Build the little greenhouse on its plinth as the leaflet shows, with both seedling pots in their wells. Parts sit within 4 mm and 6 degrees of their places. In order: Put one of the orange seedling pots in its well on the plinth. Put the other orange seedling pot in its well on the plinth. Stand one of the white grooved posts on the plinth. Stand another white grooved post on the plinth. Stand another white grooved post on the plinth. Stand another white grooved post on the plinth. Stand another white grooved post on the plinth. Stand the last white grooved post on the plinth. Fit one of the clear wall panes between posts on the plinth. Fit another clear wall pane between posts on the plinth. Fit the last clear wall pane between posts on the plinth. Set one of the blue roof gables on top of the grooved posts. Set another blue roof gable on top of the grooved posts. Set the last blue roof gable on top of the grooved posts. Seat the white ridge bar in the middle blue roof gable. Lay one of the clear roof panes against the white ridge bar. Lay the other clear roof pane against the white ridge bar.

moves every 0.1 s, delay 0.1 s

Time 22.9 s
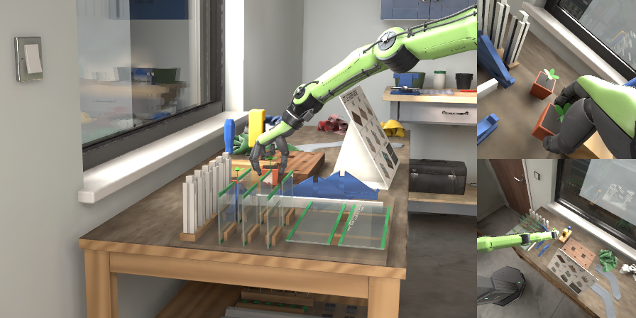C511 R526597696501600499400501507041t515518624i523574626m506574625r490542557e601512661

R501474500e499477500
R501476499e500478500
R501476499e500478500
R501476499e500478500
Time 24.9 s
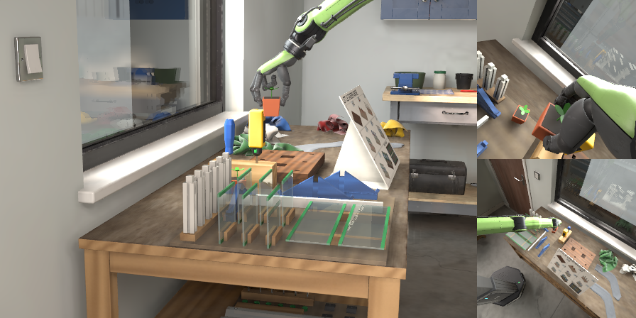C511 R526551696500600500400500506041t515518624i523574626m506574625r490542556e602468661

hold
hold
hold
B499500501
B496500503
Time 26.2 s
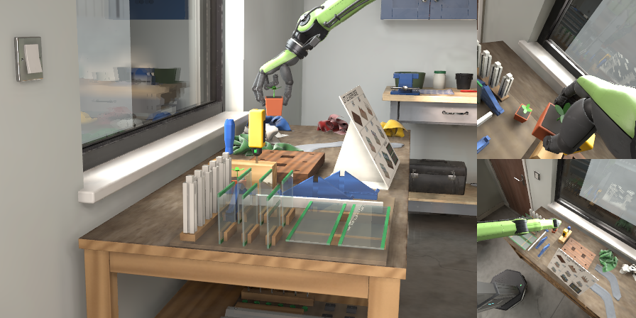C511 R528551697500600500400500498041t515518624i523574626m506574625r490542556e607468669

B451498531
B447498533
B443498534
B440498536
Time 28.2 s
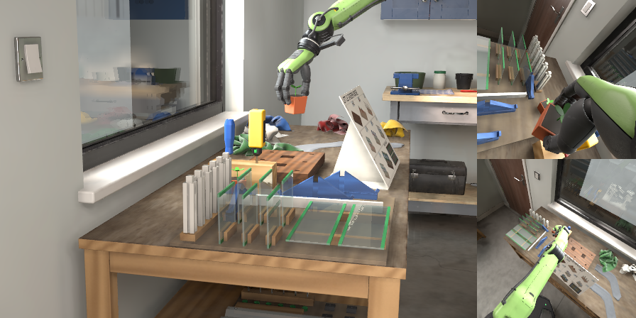C511 R543551707500600500419500441041t515518624i523574626m506574625r490542556e623468729

B438497538
B440498535
B444498533
B449498532
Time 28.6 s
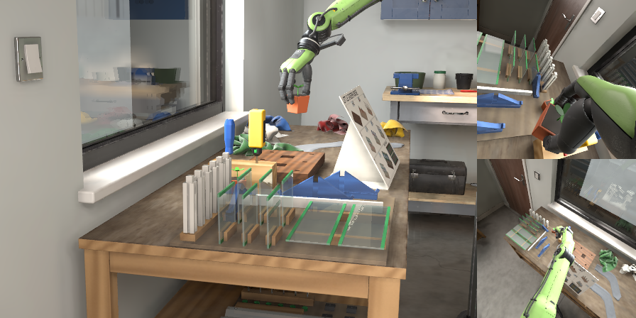C511 R544551711501600500427500432041t515518624i523574626m506574625r490542556e622468742

B453498530
B456498526
B461499522
B466499519
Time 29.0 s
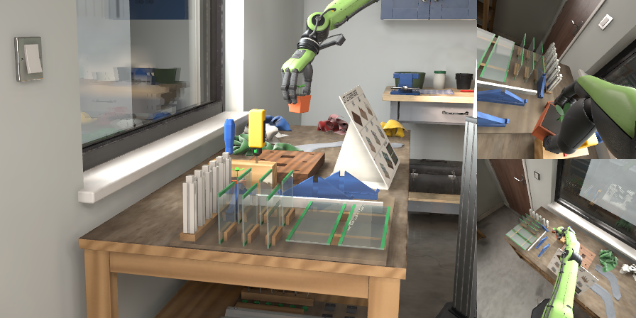C511 R546551713501600500434500425041t515518624i523574626m506574625r490542556e620468753

R500500501 B472499517
R500499500 B476499514
B482499510
B487499507
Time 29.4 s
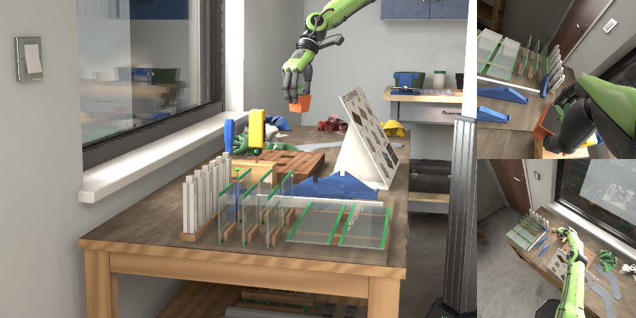C511 R546551716501600500438500422041t515518624i523574626m506574625r490542556e618468758

B492499504
B497499500
B500499492
B501499480
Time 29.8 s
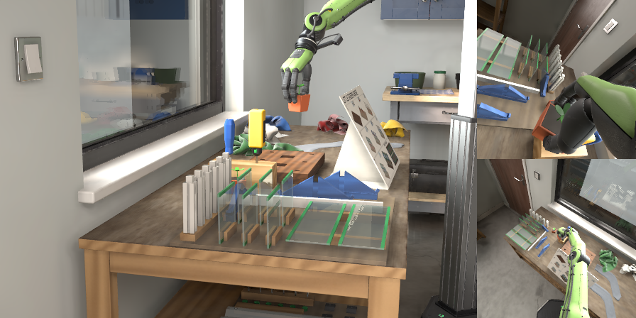C511 R545551718501600500438500422041t515518624i523574626m506574625r490542556e617468761

R500500501 B500499466
B500499453
R499500504 B500499442
Rt499508499i500495499r500501499 B500499433
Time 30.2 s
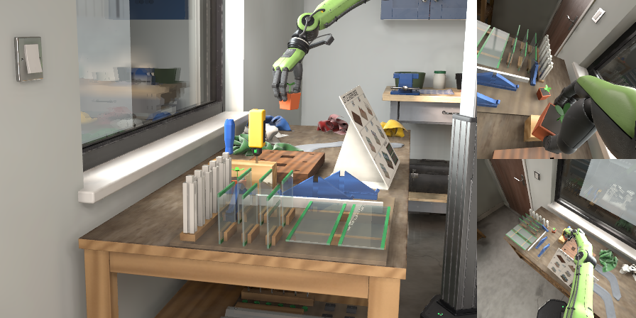C511 R537551740500600500429501429041t515518624i523574626m506574625r490542556e613468776

R500499501 B500499428
B500499426
B499499427
B499499430
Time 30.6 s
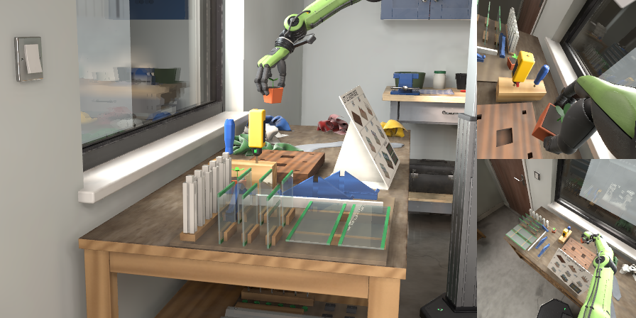C511 R529551784501600500416500446041t514517624i524573625m506574625r490543555e611468803

Rt501509499i500496499 B499499434
B499499444
B499499455
R500499498 B499499467
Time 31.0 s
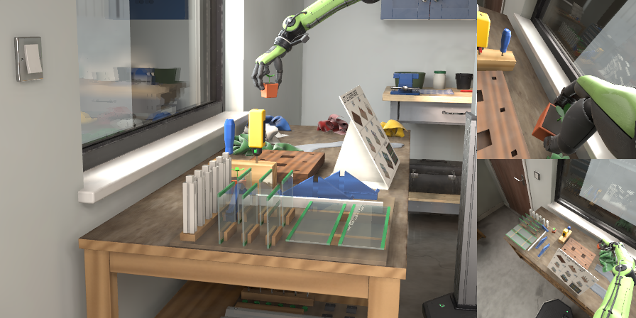C511 R529551819501600500408500461041t514517624i524573625m506574625r490543555e613468821

R500499497 B499499481
hold
R500500497t502509499m499496499
hold
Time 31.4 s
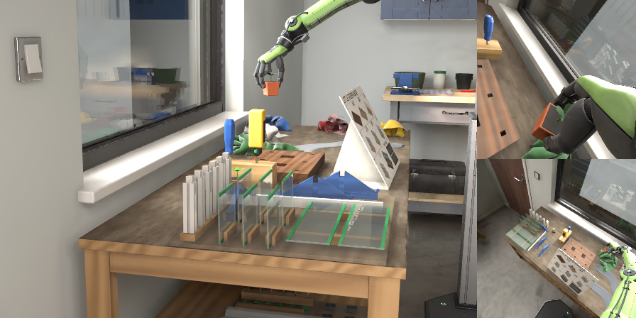C511 R531551832500600500406500467041t514517624i524573625m506574625r490543555e614468829

hold
hold
R502499494500496499500 B500500500
R504499486501491499500
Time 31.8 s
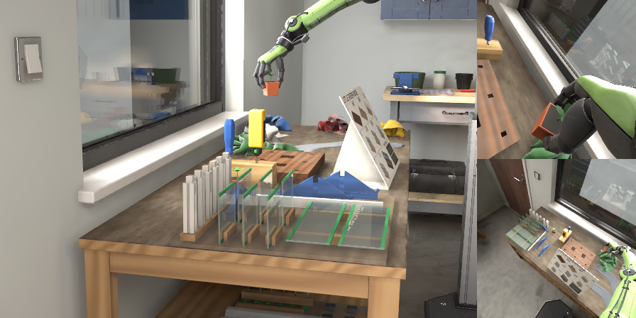C511 R531551831501600500406501466041t515518624i524574625m506574625r490543555e614468828

R505499480501487498500
R507499477501485498500
R507499476501484498500
R508498476500484499500
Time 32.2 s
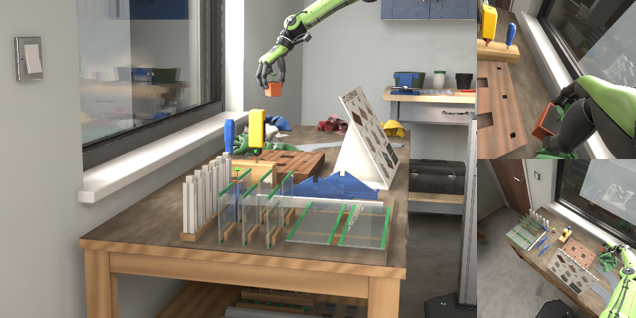C511 R533551823503600502414504449041t515518624i524574625m506574625r490543555e613466826

R508497477500484499500
R508497477500484499500
R509496477500483499500
R509496478499483500500
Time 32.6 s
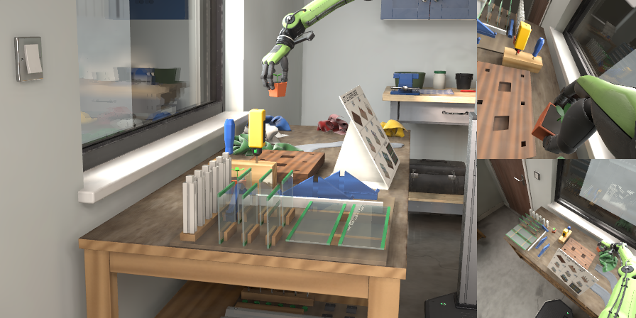C511 R536550814504600503427505432041t515518624i524574625m506574625r490543555e612465824

R509495479499484500500
R509495480499484500500
R509495480499483500500
R510494479499484501500
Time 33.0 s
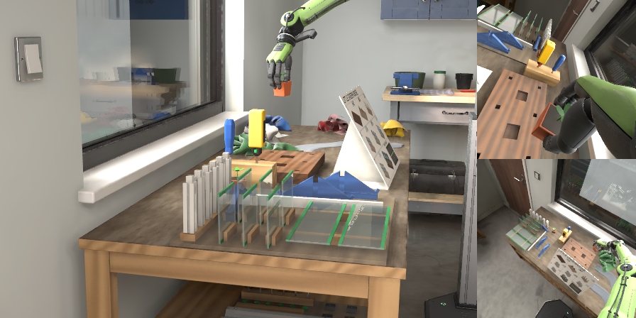C511 R540549804503600503449504414041t515518624i524574625m506574625r490543555e610464821

R509494481499485501500
R509494483498486501500
R507496488498489500500
R504496492499493500500
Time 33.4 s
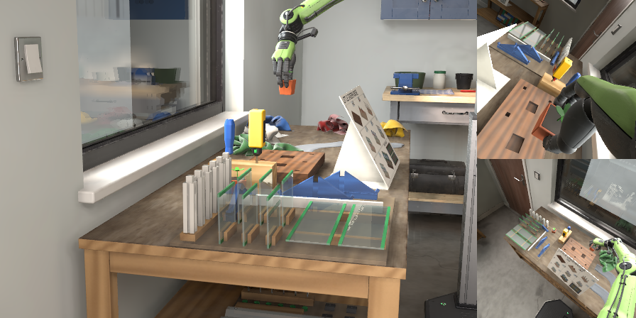C511 R543546796501600501469502405041t515518624i524574625m506574625r490543555e609462819

R503499496
R501500499500499500500
hold
hold
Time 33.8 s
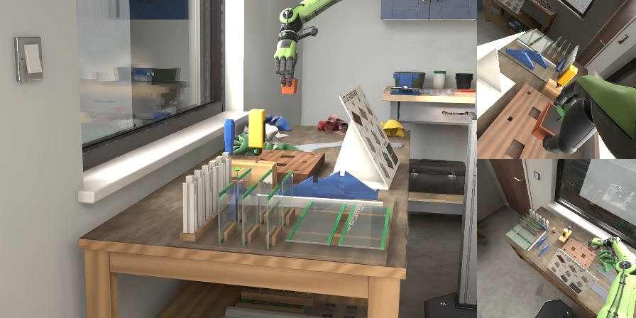C511 R544546794501600501473501404041t515518624i524574625m506574625r490543555e609462819

hold
R500502500e500503500
R500507500e500508500
R500513500e500513500
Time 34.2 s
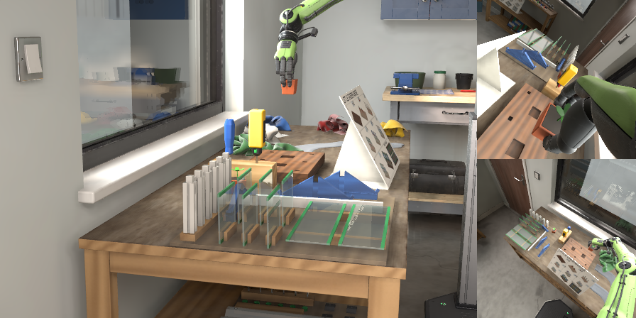C511 R544547795501600501473501404041t515518624i524574625m506574625r490543555e609464819

R500518500e500518500
R500522500e500521500
R500526500e501524501
R500527500e501524501
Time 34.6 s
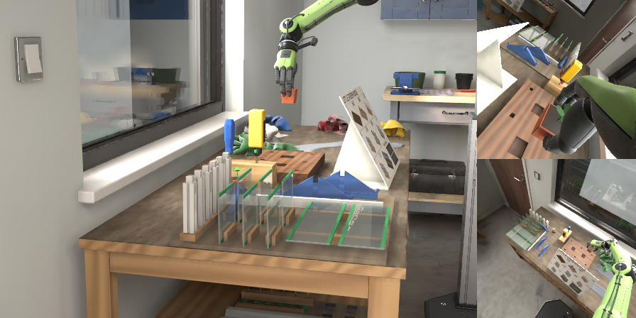C511 R544555795501600501473501404041t515518624i524574625m506574625r490543555e609470819

R500525500e501523501
R499522500e500522500
R499523499e500522500
R499523499e500522500
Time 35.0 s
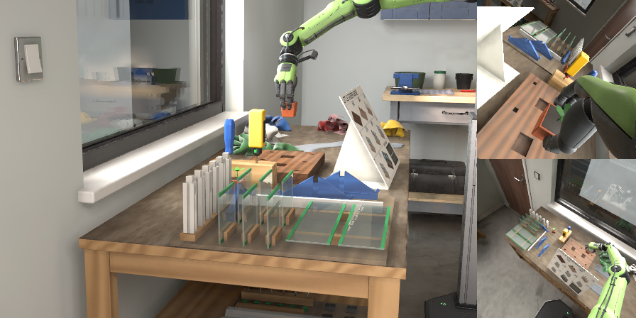C511 R544568794500600501473501404041t515518624i524574625m506574625r490543555e609483819

R499523500e500522500
R499523500e500523501
R499523500e500523500
R499524500e500523500
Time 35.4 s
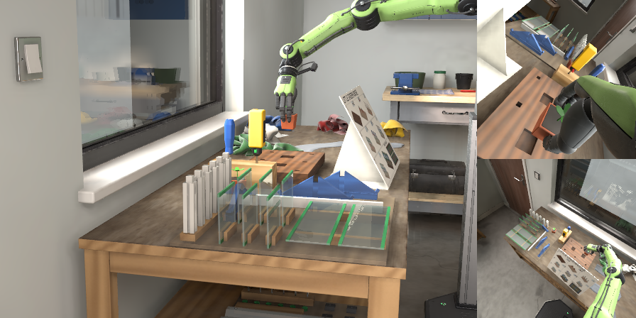C511 R544578794500600501473501404041t515518624i524574625m506574625r490543555e609493819

R499522500e500522500
R499523500e500522500
R499522500e500522500
R500523500e500522500
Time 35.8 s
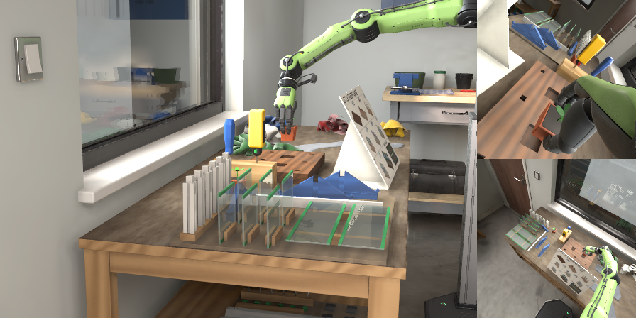C511 R544588794500600501473501404041t515518624i524574625m506574625r490543555e609503819

R499522500e500522500
R499520500e500522499
R499515500e499519499
R500510500e500513499
